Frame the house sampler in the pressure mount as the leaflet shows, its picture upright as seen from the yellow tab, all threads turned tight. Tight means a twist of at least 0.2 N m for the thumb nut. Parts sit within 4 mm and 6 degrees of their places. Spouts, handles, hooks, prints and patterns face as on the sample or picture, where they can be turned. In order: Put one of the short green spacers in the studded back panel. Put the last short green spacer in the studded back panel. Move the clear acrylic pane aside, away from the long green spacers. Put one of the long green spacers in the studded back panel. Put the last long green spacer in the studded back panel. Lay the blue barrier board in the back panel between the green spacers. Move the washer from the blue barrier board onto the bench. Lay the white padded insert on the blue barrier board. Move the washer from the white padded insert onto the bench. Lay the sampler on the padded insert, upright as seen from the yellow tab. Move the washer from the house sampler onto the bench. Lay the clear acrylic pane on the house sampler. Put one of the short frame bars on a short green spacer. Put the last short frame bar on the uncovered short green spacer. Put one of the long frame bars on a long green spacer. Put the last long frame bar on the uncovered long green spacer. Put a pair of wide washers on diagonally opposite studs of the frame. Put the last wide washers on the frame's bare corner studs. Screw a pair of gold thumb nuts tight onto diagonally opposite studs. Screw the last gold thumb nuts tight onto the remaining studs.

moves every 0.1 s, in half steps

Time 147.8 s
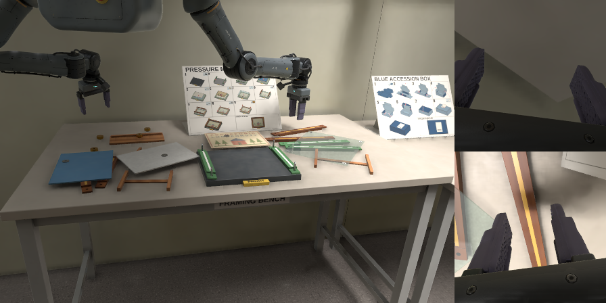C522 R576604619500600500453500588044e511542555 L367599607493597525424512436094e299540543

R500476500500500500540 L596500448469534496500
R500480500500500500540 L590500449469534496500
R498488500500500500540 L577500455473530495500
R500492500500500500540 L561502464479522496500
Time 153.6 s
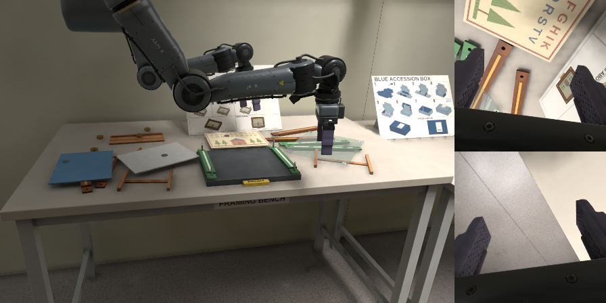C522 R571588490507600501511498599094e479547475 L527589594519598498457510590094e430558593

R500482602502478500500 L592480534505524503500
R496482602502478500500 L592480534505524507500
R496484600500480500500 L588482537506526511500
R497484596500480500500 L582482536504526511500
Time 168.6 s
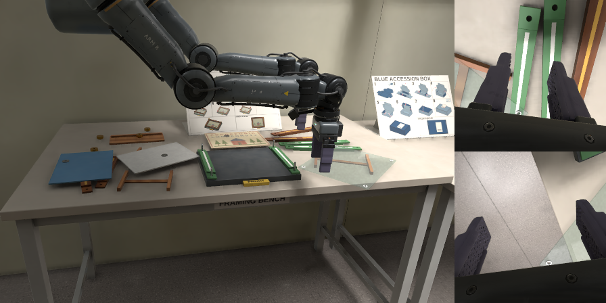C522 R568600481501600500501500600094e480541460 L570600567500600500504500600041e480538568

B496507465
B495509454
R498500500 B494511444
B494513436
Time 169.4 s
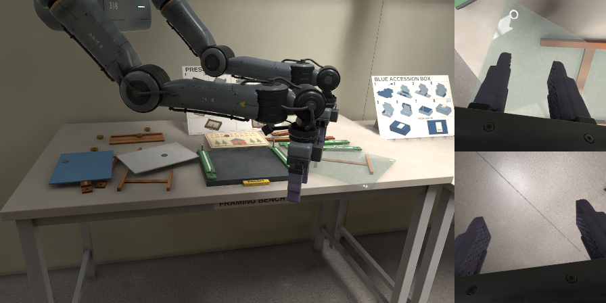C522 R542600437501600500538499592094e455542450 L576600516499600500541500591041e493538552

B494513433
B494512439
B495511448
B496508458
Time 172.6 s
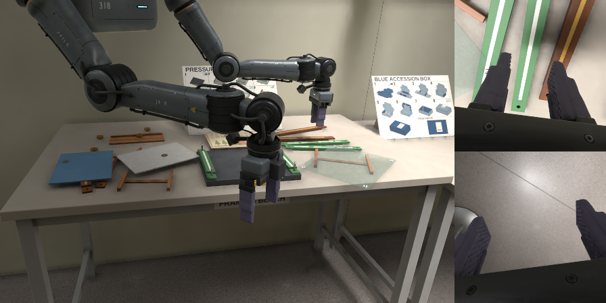C522 R520600417501600500558500581094e435542449 L589600580500600499482501598041e499546575

hold
hold
L500518500
L500538500
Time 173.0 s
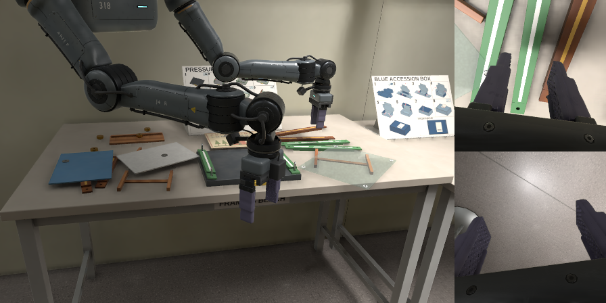C522 R520600417501600500558500581094e435542449 L589603580500600500482500598041e499546575

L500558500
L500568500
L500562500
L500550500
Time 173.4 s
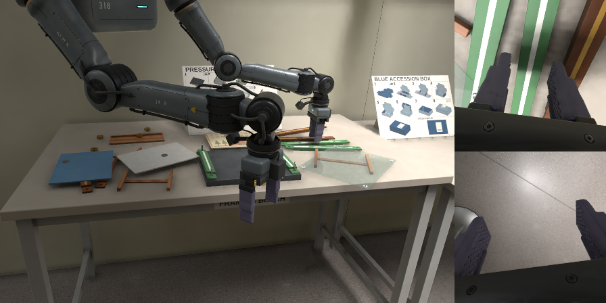C522 R520600417501600500558500581094e435542449 L589617580500600500482500598041e501545573

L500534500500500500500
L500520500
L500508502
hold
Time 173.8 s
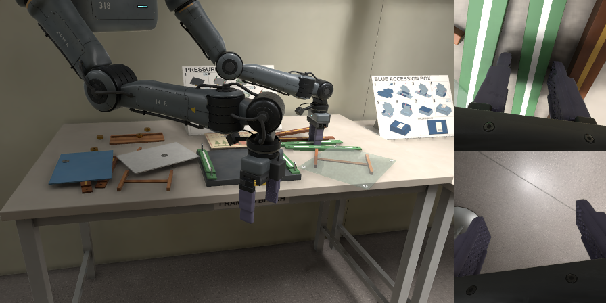C522 R520600417501600500558500581094e435542449 L589620580500600500482500598041e502545572

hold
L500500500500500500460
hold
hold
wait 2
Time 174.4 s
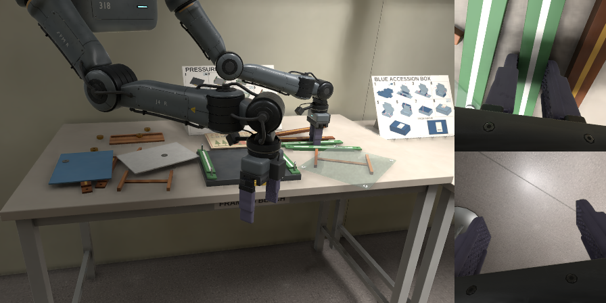C522 R520600417501600500558500581094e435542449 L589620580500600500482500598028e502545572

hold
hold
hold
L500482500
L500458500
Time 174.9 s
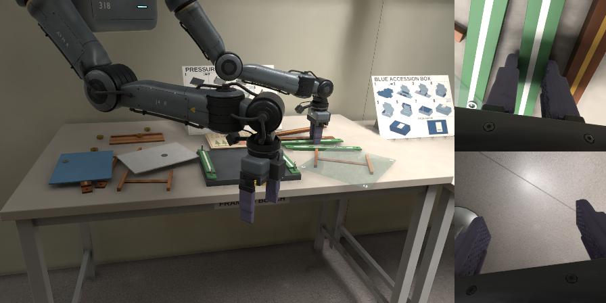C522 R520600417501600500558500581094e435542449 L589618580500600500482500598027e501545572

L497430494
L491414485
L470428459
L451454432
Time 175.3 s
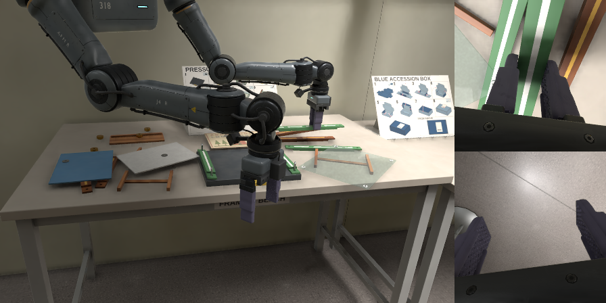C522 R520600417501600500558499581094e435542449 L585601574501600500482500598027e496549574

L438480416500498502500
L437494412
L437500412
L437500414
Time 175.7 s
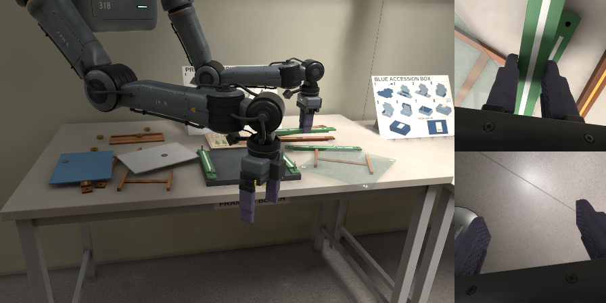C522 R520600417501600500558500581094e435542449 L571600554500600501481499598027e485554572

L437502412
L437502412498498500500
L437500414
L437498414
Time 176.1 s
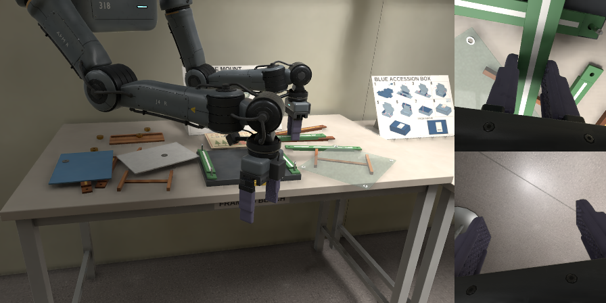C522 R520600417501600500558500581094e435542449 L557600535500600500480500598027e477557571

L437500414
L439500414
L437500414
L437500414500498500500
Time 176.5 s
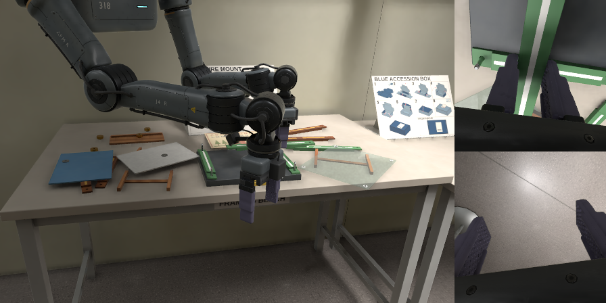C522 R520600417501600500558500581094e435542449 L543600515500600500480500598027e474558569

L439500414
L442498419
L454498437
L468500457
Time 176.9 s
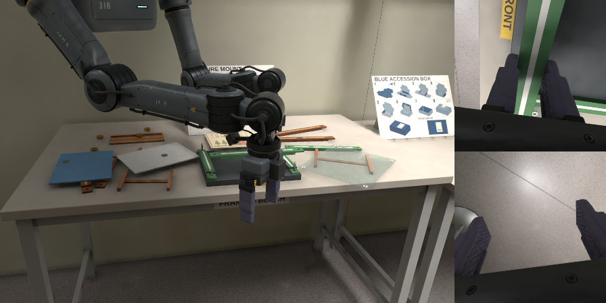C522 R520600417501600500558500581094e435542449 L531600499500600500479500598027e473558565

L486500478
hold
L500500500
hold
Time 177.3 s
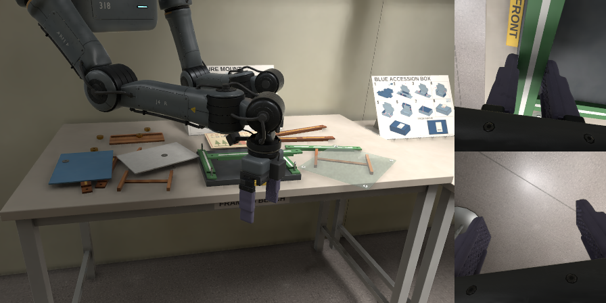C522 R520600417501600500558500581094e435542449 L530600497500600500479500598027e473558563

L500502500
L500512500
L500526500
L498532500
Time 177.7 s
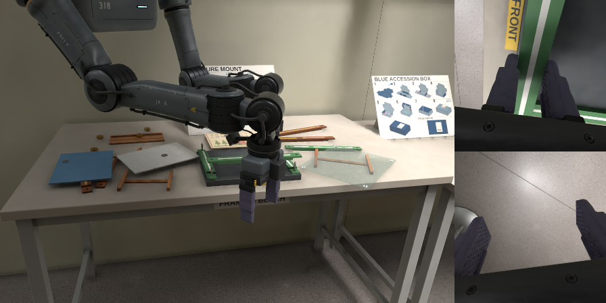C522 R520600417501600500558500581094e435542449 L530604497500600500479500598027e472558563

L500528500
L502524502
L500518500
L498510500
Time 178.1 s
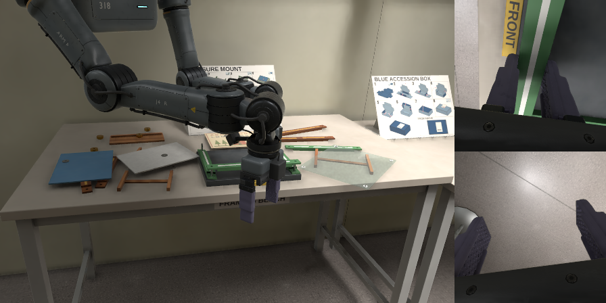C522 R520600417501600500558500581094e435542449 L530609497500600500479500598027e470558561

L500502500
hold
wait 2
L500506500
L500510500
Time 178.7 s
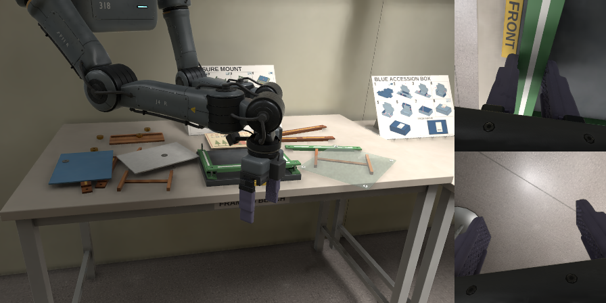C522 R520600417501600500558500581094e435542449 L530610497501600500479500598027e469558561

L500508500
hold
hold
hold
L498496498510500508500
